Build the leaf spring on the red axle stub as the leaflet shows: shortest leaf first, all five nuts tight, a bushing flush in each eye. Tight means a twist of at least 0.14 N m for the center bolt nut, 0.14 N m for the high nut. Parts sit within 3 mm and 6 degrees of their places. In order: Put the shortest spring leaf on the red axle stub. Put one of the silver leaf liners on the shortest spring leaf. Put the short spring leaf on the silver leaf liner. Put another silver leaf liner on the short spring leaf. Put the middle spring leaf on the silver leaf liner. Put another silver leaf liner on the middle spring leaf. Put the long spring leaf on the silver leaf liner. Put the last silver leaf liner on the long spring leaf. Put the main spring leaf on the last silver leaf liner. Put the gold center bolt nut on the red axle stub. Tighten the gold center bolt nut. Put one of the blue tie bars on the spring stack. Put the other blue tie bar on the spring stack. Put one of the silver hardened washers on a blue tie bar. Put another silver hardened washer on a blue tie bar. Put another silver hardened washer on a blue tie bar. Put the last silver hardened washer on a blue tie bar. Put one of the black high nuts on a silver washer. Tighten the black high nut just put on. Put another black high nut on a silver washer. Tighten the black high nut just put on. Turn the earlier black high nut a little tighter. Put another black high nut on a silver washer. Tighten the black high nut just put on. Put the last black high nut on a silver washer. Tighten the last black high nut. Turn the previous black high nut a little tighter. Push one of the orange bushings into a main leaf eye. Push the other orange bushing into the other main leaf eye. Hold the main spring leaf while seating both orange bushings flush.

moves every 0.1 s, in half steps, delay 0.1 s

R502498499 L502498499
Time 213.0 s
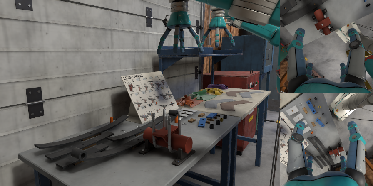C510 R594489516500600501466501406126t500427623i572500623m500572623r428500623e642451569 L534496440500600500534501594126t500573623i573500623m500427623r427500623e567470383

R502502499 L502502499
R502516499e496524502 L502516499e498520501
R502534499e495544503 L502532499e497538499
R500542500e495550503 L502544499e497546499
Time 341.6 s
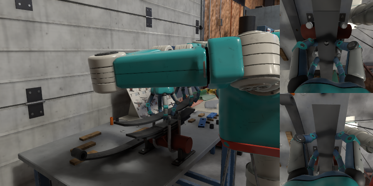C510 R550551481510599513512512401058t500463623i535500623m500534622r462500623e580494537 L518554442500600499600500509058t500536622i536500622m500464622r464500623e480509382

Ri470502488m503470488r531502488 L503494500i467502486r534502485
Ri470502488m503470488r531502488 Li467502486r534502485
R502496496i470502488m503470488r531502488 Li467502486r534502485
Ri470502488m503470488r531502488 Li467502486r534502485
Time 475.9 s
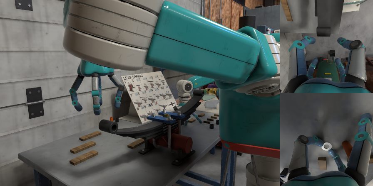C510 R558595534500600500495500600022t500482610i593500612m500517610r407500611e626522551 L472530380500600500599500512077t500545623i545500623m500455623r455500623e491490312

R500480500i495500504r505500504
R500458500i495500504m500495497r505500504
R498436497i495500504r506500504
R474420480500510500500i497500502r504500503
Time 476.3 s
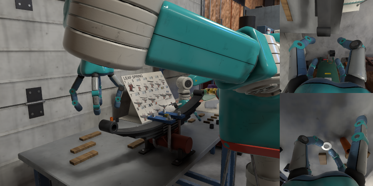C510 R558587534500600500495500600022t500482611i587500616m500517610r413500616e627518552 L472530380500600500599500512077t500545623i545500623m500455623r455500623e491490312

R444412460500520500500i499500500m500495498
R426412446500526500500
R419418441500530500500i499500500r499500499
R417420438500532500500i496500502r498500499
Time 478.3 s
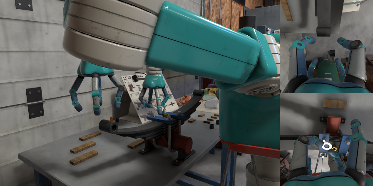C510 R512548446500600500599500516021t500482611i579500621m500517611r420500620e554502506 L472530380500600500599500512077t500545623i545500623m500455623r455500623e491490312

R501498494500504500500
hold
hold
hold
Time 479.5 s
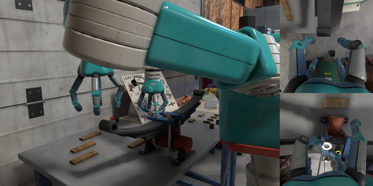C510 R510553446500600500599500513021t500482611i579500621m500517611r420500620e554504504 L472530380500600500599500512077t500545623i545500623m500455623r455500623e491490312

R502502499
R505500496
R506500495
R506502498
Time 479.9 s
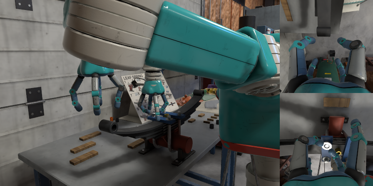C510 R511553445500600500599500513021t500482611i579500621m500517611r420500620e554505504 L472530380500600500599500512077t500545623i545500623m500455623r455500623e491490312

R503502500
R500500500
R500500500
R500500500
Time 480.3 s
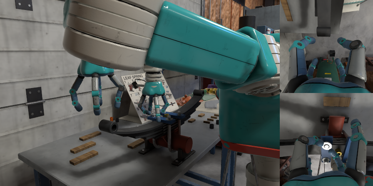C510 R511554445500600500599500513021t500482611i579500621m500517611r420500620e554505504 L472530380500600500599500512077t500545623i545500623m500455623r455500623e491490312

hold
hold
R500498500
R500500500
R500502500
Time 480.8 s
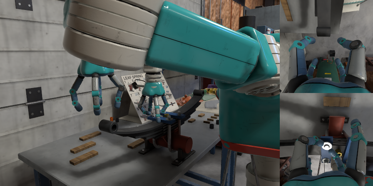C510 R511555445500600500599500513021t500482611i579500621m500517611r420500620e554506504 L472530380500600500599500512077t500545623i545500623m500455623r455500623e491490312

R502504499
R502504499
hold
hold
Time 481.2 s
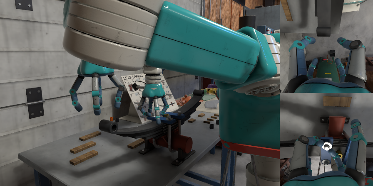C510 R511556445500600500599500513021t500482611i579500621m500517611r420500620e554507504 L472530380500600500599500512077t500545623i545500623m500455623r455500623e491490312

hold
Rt500501499m500497498
Rt500501500m500499500
Rt500498500m500502500
Rt500497500m500503500
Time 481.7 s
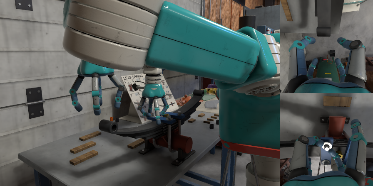C510 R511556445500600500599500513022t500482611i579500621m500517611r420500620e554507504 L472530380500600500599500512077t500545623i545500623m500455623r455500623e491490312

Rt500495500m500505500
Ri508500495m500505500r492500495
Ri511500493r489500493
Ri511500493r489500493
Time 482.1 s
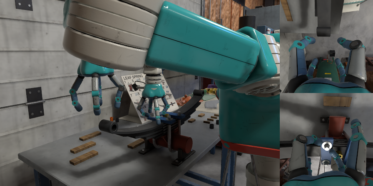C510 R511556445500600500599500513030t500478611i580500620m500521611r419500619e554507504 L472530380500600500599500512077t500545623i545500623m500455623r455500623e491490312

Ri510500493r490500493
Ri508500494
R501486502r496500497
R499464506
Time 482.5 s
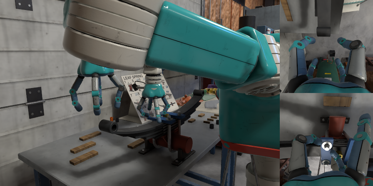C510 R511556445500600500599500513033t500477611i593500611m500523611r406500611e554507504 L472530380500600500599500512077t500545623i545500623m500455623r455500623e491490312

R496456534500492500500i501500499r498500498
R489468577500482500500
R483486609500476500500
R480498622500474500500i501500499
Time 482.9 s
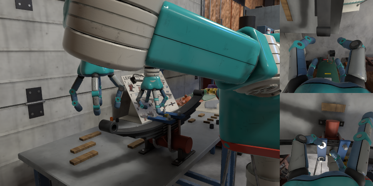C510 R509550454500600500598500520033t500477611i595500609m500523611r404500609e556503509 L472530379500600500599500512077t500545623i545500623m500455623r455500623e491490312

R481510616501474502500i502500498
R481526613501474502500
R483542612502474499500
R484554606502474499500
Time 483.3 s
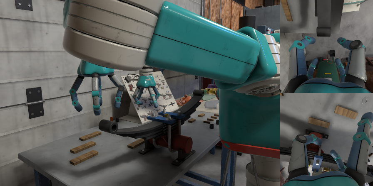C510 R504553480499600500592501539033t500477611i595500610m500523611r404500609e564505522 L472530380500600500599500512077t500545623i545500623m500455623r455500623e491490312

R484562601501474502500
R485566598501474502500
R485566598500474500500
R485568598500474500500
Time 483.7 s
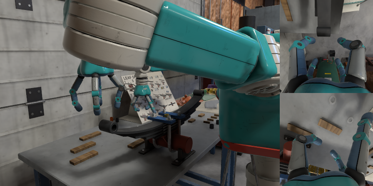C510 R500566503500600500583500556033t500477611i595500610m500523611r404500609e569511527 L472530380500600500599500512077t500545623i545500623m500455623r455500623e491490312

R487562591501474502500
R489552577501478502500
R491538557501484502500
R495524536501490502500
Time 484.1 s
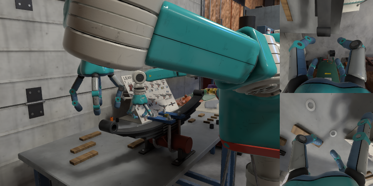C510 R497581523500600500571500570033t500477611i595500610m500523611r404500609e569518526 L472530380500600500599500512077t500545623i545500623m500455623r455500623e491490312

R498510520501494502500
R499500506
R500496500
hold
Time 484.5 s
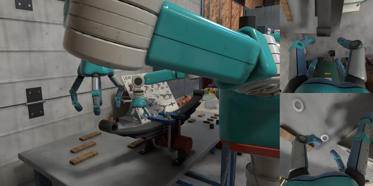C510 R496585528500600500567500574033t500477611i595500610m500523611r404500609e568520524 L472530380500600500599500512077t500545623i545500623m500455623r455500623e491490312

hold
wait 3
R501516494t500498500m500502500
R500536490
R501538492
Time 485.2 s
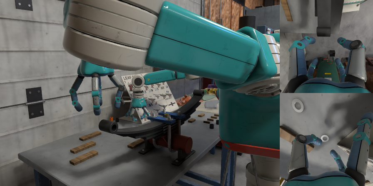C510 R496586528500600500568500574034t500477611i595500610m500524611r404500609e567520524 L472530380500600500599500512077t500545623i545500623m500455623r455500623e491490312

R500526497
R502512499
hold
hold
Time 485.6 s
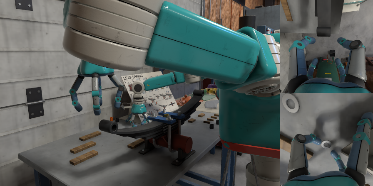C510 R496593527500600500568500574037t500475611i595500610m500525611r404500609e567524521 L472530380500600500599500512077t500545623i545500623m500455623r455500623e491490312

hold
R500498500
R500502500
R502506499
R503508500
